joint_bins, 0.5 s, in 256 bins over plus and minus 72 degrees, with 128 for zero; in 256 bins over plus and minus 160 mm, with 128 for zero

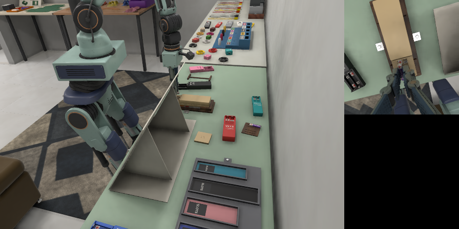R joints -19 31 -21 138 42 17 -30, 346 -3 75, 0 0 -100, -17 -99 0, 8. Torso joints 417. Base. Camera 472 -951 588, -13 82 -56, 99 11 -6

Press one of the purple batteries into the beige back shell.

131 130 132 128 130 126 126 12 128 128 128 128
